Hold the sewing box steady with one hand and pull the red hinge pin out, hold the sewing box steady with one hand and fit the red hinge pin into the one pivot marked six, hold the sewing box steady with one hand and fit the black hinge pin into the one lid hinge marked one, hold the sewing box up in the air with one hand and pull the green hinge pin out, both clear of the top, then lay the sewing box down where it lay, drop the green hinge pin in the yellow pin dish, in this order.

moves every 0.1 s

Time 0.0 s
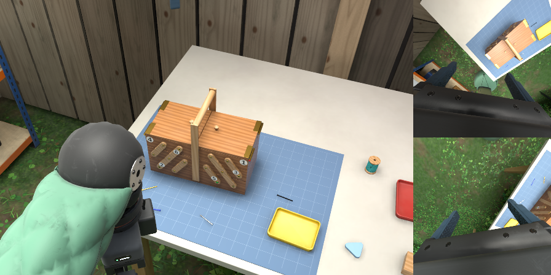C545 R471638323500600500474500597110e420603209 L478612473500600500526500403110e358576511

R499499500500500500460 L498499500500500500460
R499499502501503499460 L499500500499498500460
R500500504504508499460 L500501498497494501460
R501501505506513499460 L502504496496490502460
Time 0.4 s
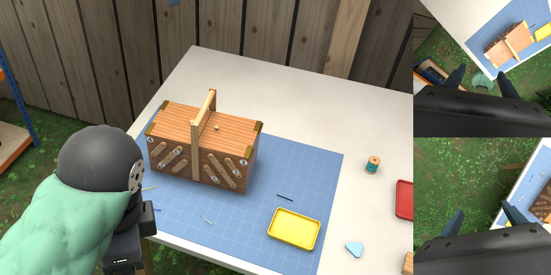C545 R472638323501600503480497598087e420604208 L478612472499600498530498405071e358576511

R502503505507516499460 L504508493495488502479
R503503506509517499460 L506512490494486503500
R503502507509517499464e499505497 L509514489493484504500
R503502508508517500500e500503498 L511518486493484504500
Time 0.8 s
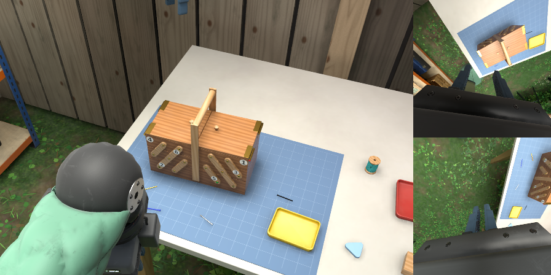C545 R474640326505599515508484598012e418606205 L482619467495599487553492416050e362579510

R503503509509517500500e501505499 L512521485493484504500
R504504509509517501500 L512524484493483505500
R505505509509517501500 L513526483494484506500e525513488
R505505510509517502500 L514526482494485506500e525513487
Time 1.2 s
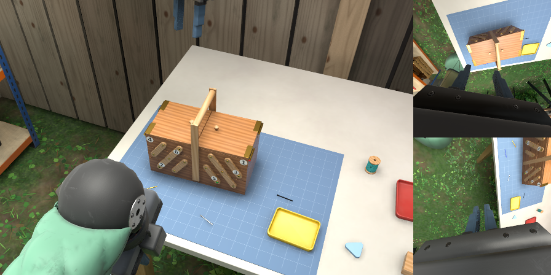C545 R476643330509596527534472590012e417609203 L489630459491597476573490432050e369583507

R505506510509516502500 L513527481494484506500e525516489
R505506512509516503500 L513528481494484506500
R505506512509517503500 L512528482494485507500
R506506512509516504500 L510527483495485507500
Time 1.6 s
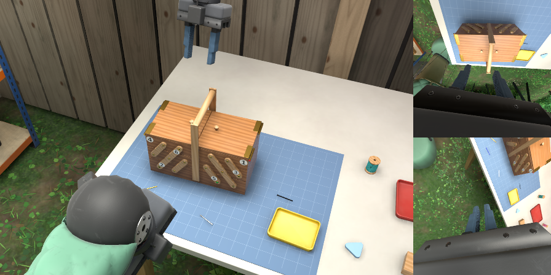C545 R479646335512592537557463574012e417611202 L495643451488593465588494453050e377589504

R506507513509516504500 L508527482495485508500
R507507513509516504500e506504504 L507524484495488506500e520516490
R507507513510516505500e506504505 L505523486497492504500
R507507514510515506500e507505505 L502520489498495502500
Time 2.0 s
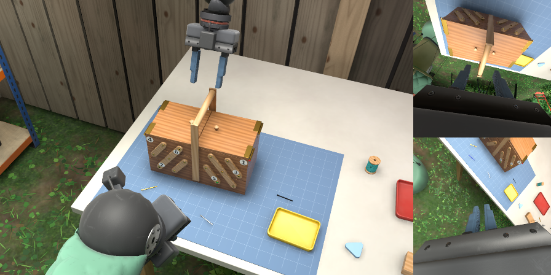C545 R483650341515587547575459552012e418613202 L498655444486590458595500467050e383594502

R507509514510515506500 L499517491499498501500
R508509515509515506500 L498509496
R508509515510515507500 L498503498
R508508515510514507500
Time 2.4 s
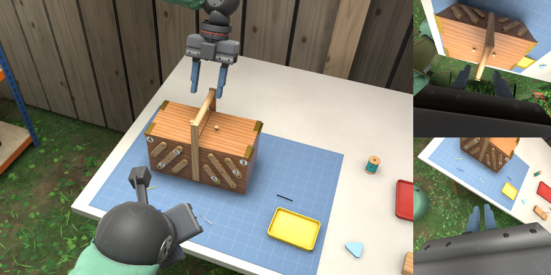C545 R487655347518581555589462527012e420616203 L498659442486590458595500468050e384596502

R508509515510514507500
R508508516510514508500
R509509516510514509500e511504510
R509510516510514509500
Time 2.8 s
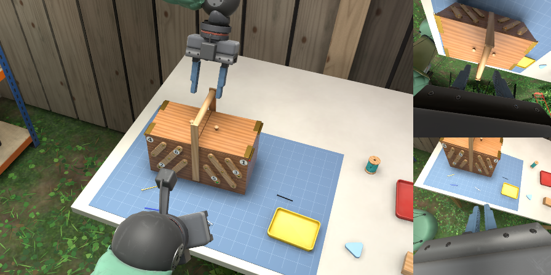C545 R492660354520575563596472502012e423618205 L498659442486590458595500468050e384596502

R509509516510513508500
R509509516511513509500
R509509516511512510500
R509509516511512510500
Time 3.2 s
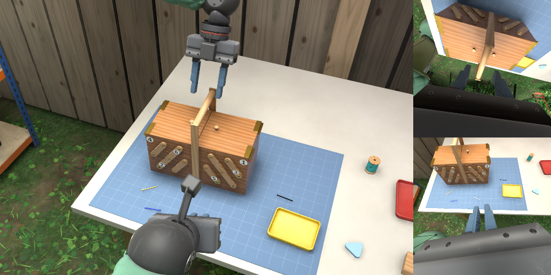C545 R496664360523568570597486482012e426621208 L498659442486590458595500468050e384596502

R508509517510512510500
R509508517511512510500
R509508517511511510500e513506515
R509509517511511511500
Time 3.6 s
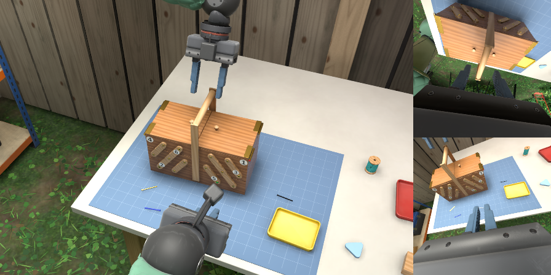C545 R501669368525559577592509462012e430623212 L498659442486590458595500468050e384596502

R508508516511510511500
R508508516512510512500
R508507516512509512500
R508507517511509512500
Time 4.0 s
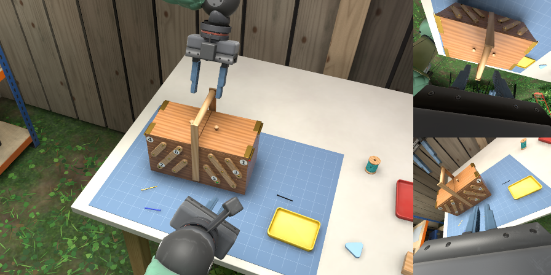C545 R506673375527550583582534453012e434626217 L498659442486590458595500468050e384596502

R508507516511509512500
R508507516512508512500
R507507515512508512500
R507506515512508513500
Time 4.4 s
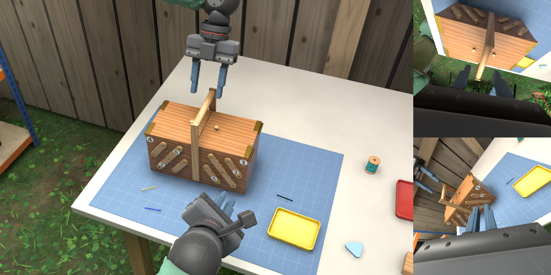C545 R510677381529540587567557452012e438630221 L498659442486590458595500468050e384596502

R507504516512507513500
R506505516512506513500
R506504515512506512500
R505504514512505512500
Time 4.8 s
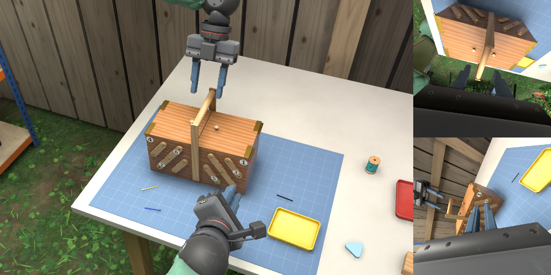C545 R513680387530531590551575458012e441637226 L498659442486590458595500468050e384596502

R504503514513505513500
R505503513513505513500
R505501513513504513500
R504501513513503513500
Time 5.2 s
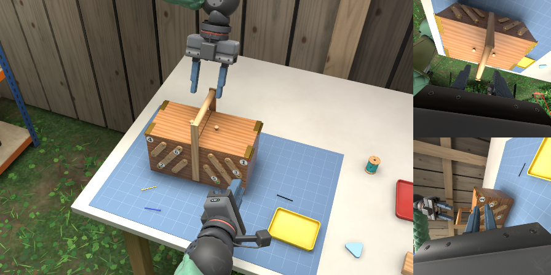C545 R517682394531518593529592473012e443653229 L498659442486590458595500468050e384596502

R504501513513503513500
R503500513513502513500
R504499514514502513500
R504500514513501513500
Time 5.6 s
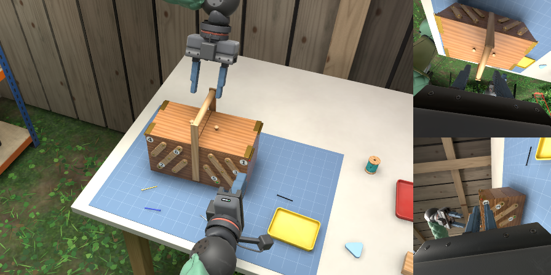C545 R519683399531507595510599490012e443674234 L498659442486590458595500468050e384596502

R503499512510501510500
R502498508506501506500
hold
R498497501501500500500
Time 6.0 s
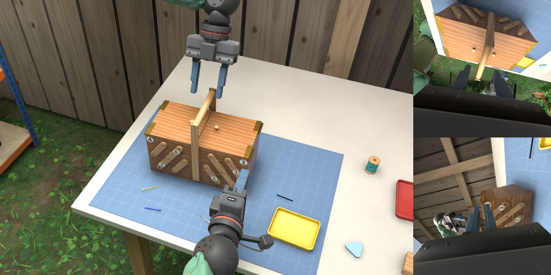C545 R520683402532500595500600500012e442684238 L498659442486590458595500468050e384596502

hold
hold
hold
hold
R497496502 L498498500
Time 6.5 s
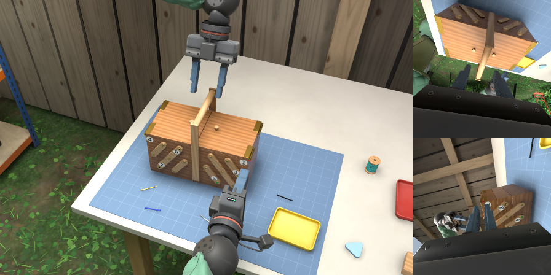C545 R520683402532500595500600500012e442685239 L498659442486590458595500468050e384596502

L498497500
hold
hold
hold
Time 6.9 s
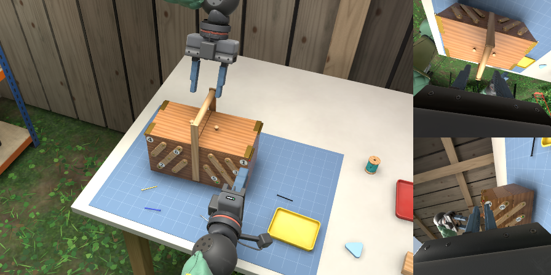C545 R520682402532500595500600500012e442684239 L498658442486590458595500468050e384596502

R500498505 L497508495
R502498509 L496517491
R503499510 L496523489
R503499509 L495526487e512513494
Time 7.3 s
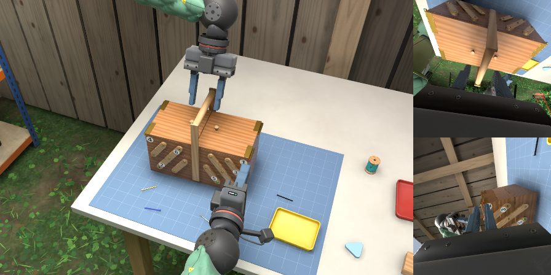C545 R521683406532500595500600500012e443684242 L497667438486590458595500468050e385599502

R502499510 L494527485
R501498509 L494523486
R500498505 L495519490
L497514494
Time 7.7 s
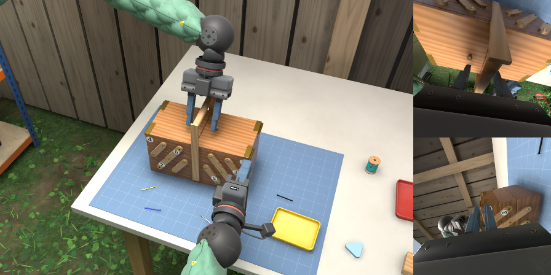C545 R522683409532500595500600500012e445684245 L495676433486590458595500468050e386602502

L498509497
L499506499
R499497500500499500500
L499501501
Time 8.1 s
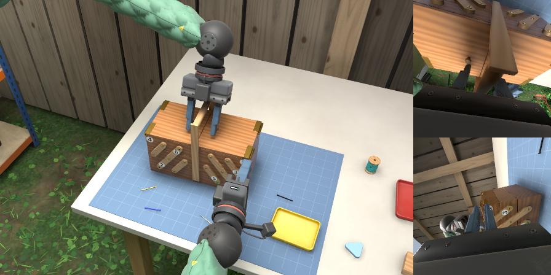C545 R522682409531500595500600500012e445685245 L495679432486590458595500468050e387603502

hold
L498501500500500500460
L498500500499500501460
L498500500499500501460
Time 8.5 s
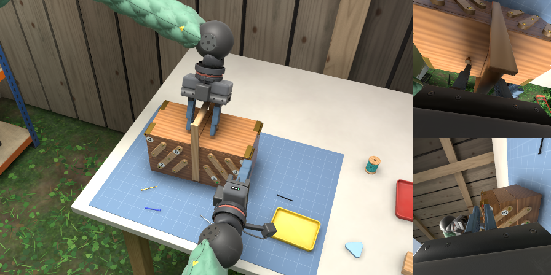C545 R522683409531500595500600500012e445685245 L495680432486590459595500468038e387603502

L499500500499500500460
L499500500499500500473
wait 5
R499499499
hold
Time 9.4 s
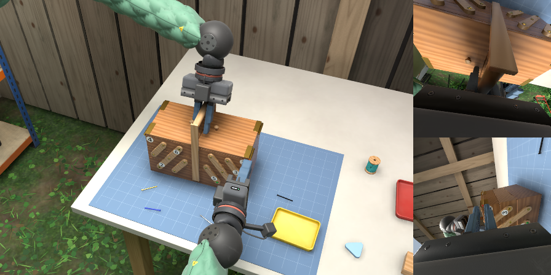C545 R522683409531500595500600500012e445685245 L495680432486590459595500468016e387603502

hold
hold
R501499504 L498501500
R502499507 L498502500
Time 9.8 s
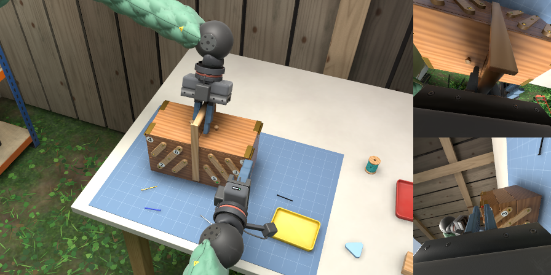C545 R523683409531500595500600500012e445686246 L495680432486590459595500468015e387603502

R501499507
R500499506
R500499504
R501498503
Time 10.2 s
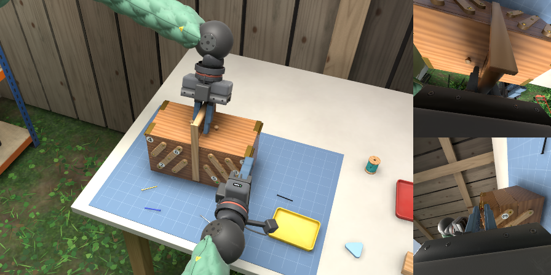C545 R524683412531500595500600500012e446686248 L495680432486590459595500468015e387603502

R500498502
R499498502
R499498501500501499488
hold
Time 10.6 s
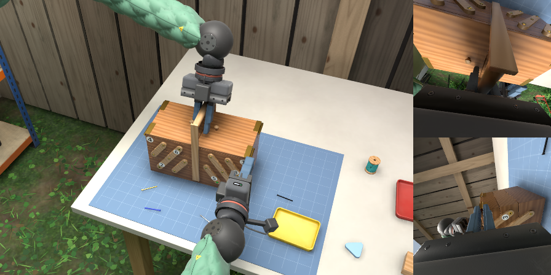C545 R524683412532500595501600500004e446686249 L495680432486590459595500468016e387603502

R499498500500500500500
hold
hold
R499499501
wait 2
R498499499
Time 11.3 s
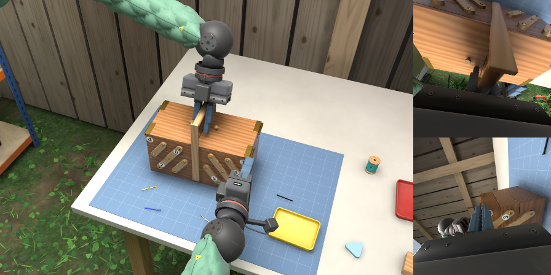C545 R524683412531500595500600500004e446686249 L495680432486590459595500468015e387603502

R498499497
R497499495
R497499494
R497499494
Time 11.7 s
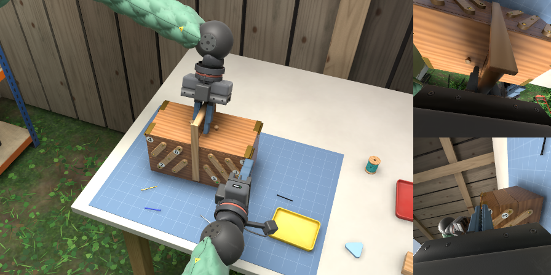C545 R523683410531500595500600500004e445686247 L495680432486590459595500468015e387603502

R497499495500500500510
R497499496500500500508
hold
hold
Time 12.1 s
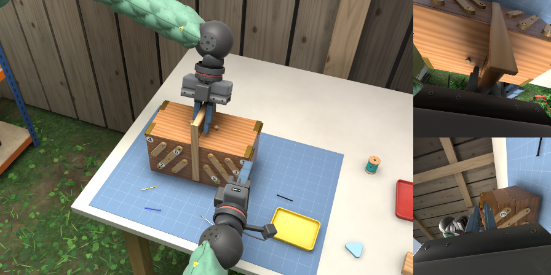C545 R523684409531500595500600500012e444687246 L495680432486590459595500468015e387603502

R499497501
R500497503
R500497505
R500498506
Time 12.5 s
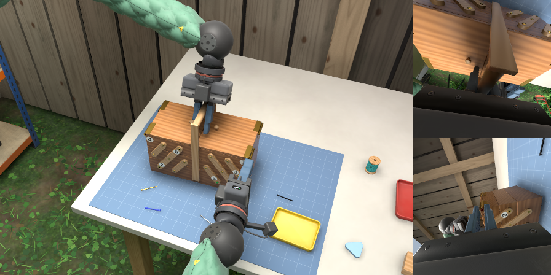C545 R523683410531500595500600500012e445686247 L495680432486590459595500468015e387603502

R500498506
hold
hold
R499499500500500500488
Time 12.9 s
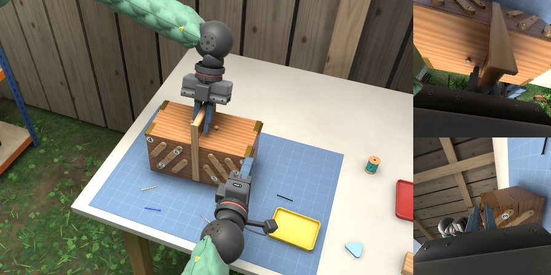C545 R524683411531500595500600500012e445686248 L495680432486590459595500468015e387603502

R499499500
hold
hold
R499499499
R498499496
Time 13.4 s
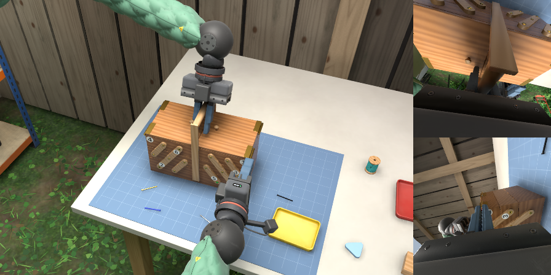C545 R523683411531499595500600501004e445687248 L495680432486590459595500468015e387603502

R496499491
R495499488
R495499487
R495499487
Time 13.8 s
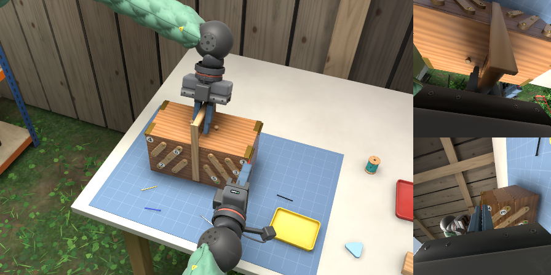C545 R522683407531499595500600501004e444687244 L495680432486590459595500468016e387603502

R495498487
R495498486
R494498488
R496498492
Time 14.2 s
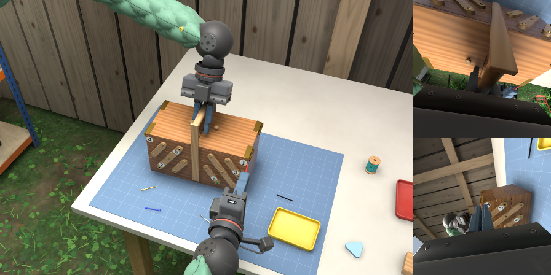C545 R520683401531500595500600500004e441687239 L495680432486590459595500468015e387603502

hold
hold
hold
hold
R488500503
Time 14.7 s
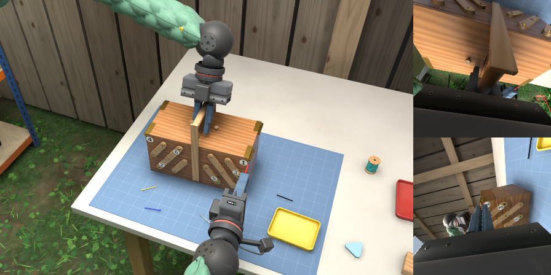C545 R520683400531500595500600500004e441687238 L495680432486590459595500468015e387603502

R476501506
R464502509
R456502511
R451503512
